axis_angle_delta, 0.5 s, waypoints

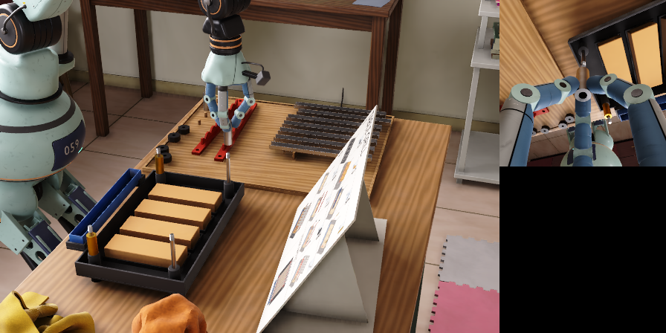R 542 -192 975, 0 0 -100, -76 -64 0, 11, tips 0 -13 146, 11 6 146, -12 7 146. Base. Camera 1011 -1388 1585, -29 82 -48, 94 33 -1

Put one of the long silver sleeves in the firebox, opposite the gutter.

position: 0.0 -0.1 -2.8; rotation: -0.82 0.57 -0.01 0.5; gripper: 0.0; thumb: 0.0 1.2 -0.6; index: -1.6 -0.7 -0.9; middle: 1.5 -0.9 -0.9
base: 0.0 0.0 0.0
